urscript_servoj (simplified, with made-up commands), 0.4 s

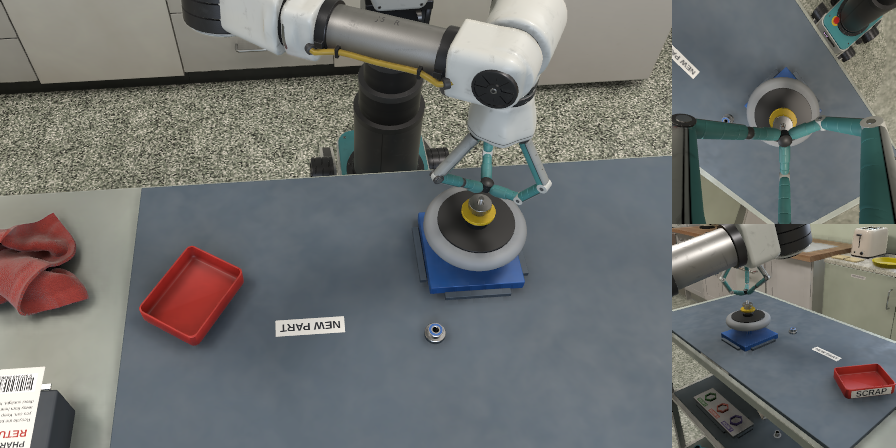R joints 111 17 -95 77 -76 93 132, 568 38 147, 0 0 -100, -31 95 0, 11, tips 0 -11 165, 10 7 167, -10 7 167. Torso joints 279. Camera 1155 -205 928, -58 4 -81, 9 100 -2
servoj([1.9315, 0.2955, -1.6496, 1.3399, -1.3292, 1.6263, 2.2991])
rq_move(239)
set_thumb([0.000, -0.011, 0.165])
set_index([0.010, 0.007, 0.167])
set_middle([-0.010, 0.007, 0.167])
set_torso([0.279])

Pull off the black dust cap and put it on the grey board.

servoj([1.9362, 0.2638, -1.6437, 1.3546, -1.3204, 1.6234, 2.3546])
rq_move(255)
set_thumb([0.000, -0.005, 0.164])
set_index([0.000, 0.000, 0.159])
set_middle([0.002, -0.001, 0.158])
